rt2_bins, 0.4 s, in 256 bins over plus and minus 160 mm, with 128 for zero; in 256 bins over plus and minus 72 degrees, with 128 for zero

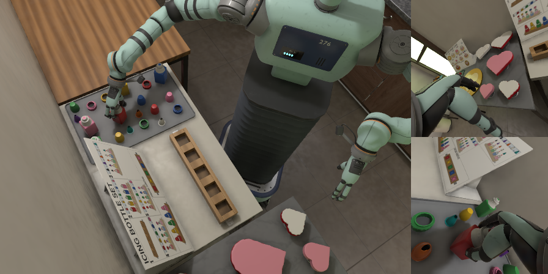R 290 -582 70, 0 0 -100, 99 -14 0, 39, tips 13 14 104, 18 65 105, 3 66 105. L 374 209 245, 0 0 -100, -100 0 0, 81, tips 13 10 103, 18 -89 104, 3 -90 105. Base. Camera 800 -135 1137, -44 -8 -90, -31 95 7

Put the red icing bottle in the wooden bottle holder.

0 135 145 161 128 128 125 180 128 128 128 128 127 128 128 128 128 128 128 128 128 128 128 0 128 128 128 128 128 128 128 128 128 128 128 128
